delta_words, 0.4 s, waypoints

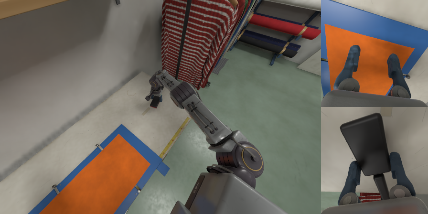R -27 637 451, 1 100 -1, -93 1 36, 53. L -484 583 -287, -5 100 -7, -79 0 62, 50. Base. Head -52 59. Camera 1560, 0 86 51, 100 0 0

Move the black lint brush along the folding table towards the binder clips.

R right 7 down 39 away 12 tipaway 1 ccw 3 close 10 L right 0 tipaway 0
